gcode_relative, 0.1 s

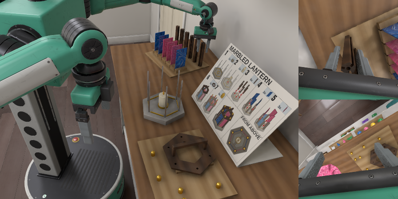R 400 -417 323, 0 0 -100, 0 100 0, 110. L 664 427 109, -1 0 -100, -100 -6 1, 35. Base. Camera 599 -825 740, -14 77 -63, 98 18 1

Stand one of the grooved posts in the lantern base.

G4 P0
